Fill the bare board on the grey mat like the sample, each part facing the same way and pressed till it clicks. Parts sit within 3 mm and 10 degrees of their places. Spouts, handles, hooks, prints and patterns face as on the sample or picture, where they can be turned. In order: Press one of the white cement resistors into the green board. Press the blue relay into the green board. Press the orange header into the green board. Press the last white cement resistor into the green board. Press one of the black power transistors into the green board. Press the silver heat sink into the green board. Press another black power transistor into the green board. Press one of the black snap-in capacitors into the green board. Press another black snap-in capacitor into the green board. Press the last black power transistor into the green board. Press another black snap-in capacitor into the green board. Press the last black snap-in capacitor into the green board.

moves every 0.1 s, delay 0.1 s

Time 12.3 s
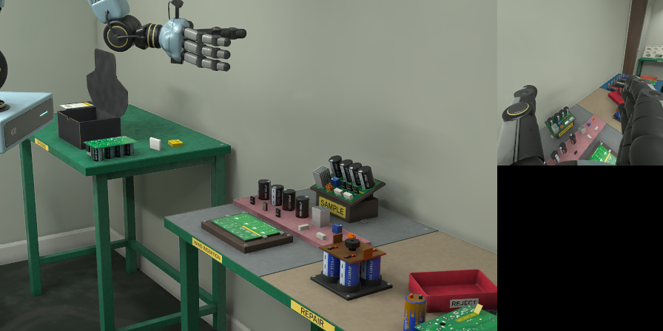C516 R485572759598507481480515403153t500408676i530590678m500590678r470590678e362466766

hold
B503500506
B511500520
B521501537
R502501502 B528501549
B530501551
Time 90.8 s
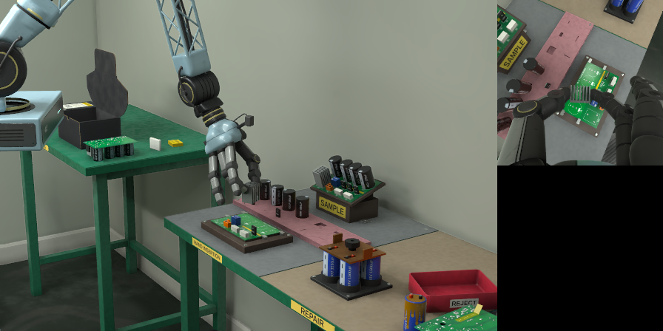C516 R493661755544584469440502420030t500472676i530597676m500526678r470595676e424493776

R470503501500523500500
R474508501499521501500
R479514501499517501500
R485518501500511501500
R492518501500505500500
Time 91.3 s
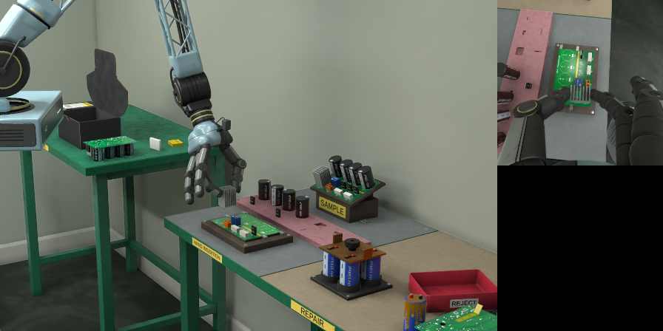C516 R480666755531584456417501444030t500472676i530597676m500526678r470595676e424497786

R497514500500502500500
R500509500
hold
hold
hold
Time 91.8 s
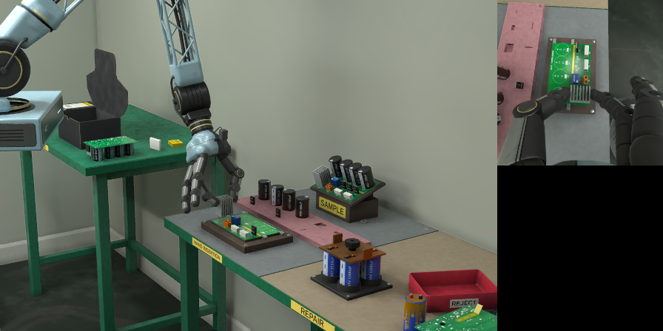C516 R479670755530584456416501445030t500472676i530597676m500526678r470595676e427500788

R500500500
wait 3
R499501500t500516494i500501499m500475491
R499503500500500501500t500526489i500502498m500462482r500502499
R500505501499500501500t500530487i500501499m500456478r500501500
R500505501499500501500i500498500m500455477
R499504501i500497501r500499501
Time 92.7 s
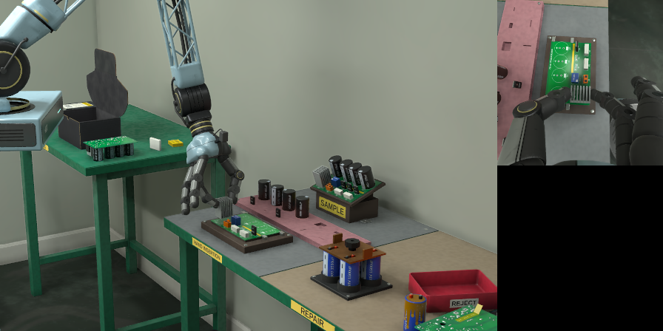C516 R479672755529584455416500445029t500473675i530597675m500525677r470597676e429502789

R499503500r500498501
R500503500
R500503500
R500503500
R500503500
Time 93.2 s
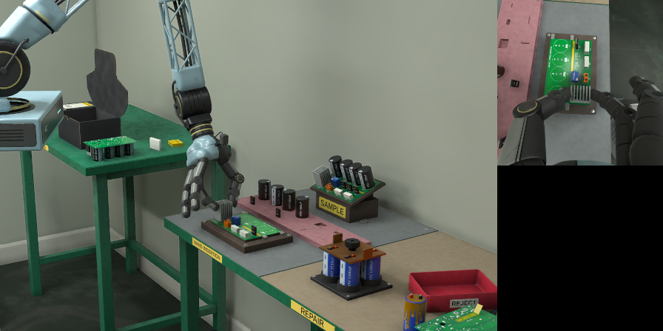C516 R479674755529584455416499445029t500473675i530595676m500525677r470595676e430503789

R500504500
R500504500
R500504500
R500505500
R500507500
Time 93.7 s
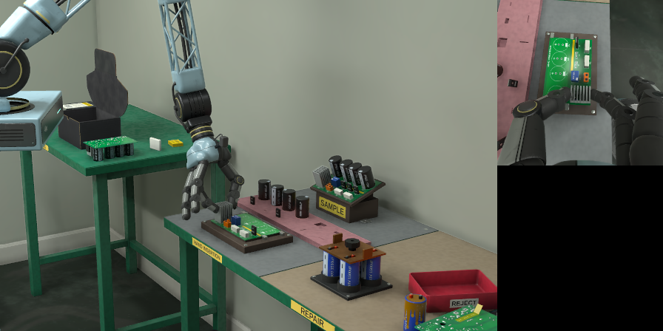C516 R479675755529584455416500445029t500474675i530595676m500525677r470595676e431504790

R500509500
R500510500
R499510500
R500510500
hold
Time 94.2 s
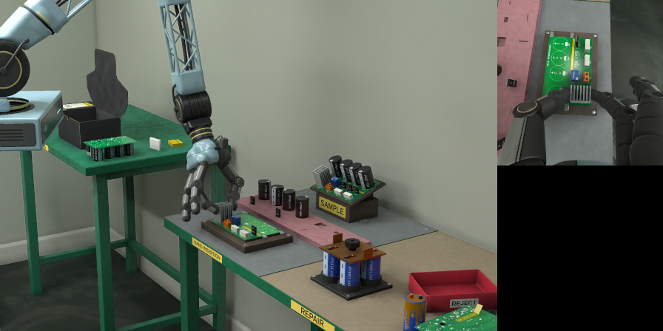C516 R479676755529584454416500446028t500474675i530595676m500525677r470595676e431506790

hold
hold
R500502500
R500498499t500522492m500465485
R500498499t500508498m500487497
R500497500t500500499m500499500
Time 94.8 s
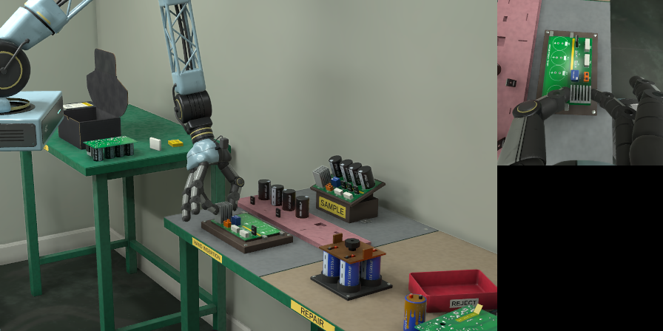C516 R479676755529584455416499445029t500473675i530595676m500525677r470595676e431505790

Rt500500499m500501500
Rt500500499
Rm500500499
Rt500498500m500501499
Rt500497500m500502499
hold
Ri500502499r500502499
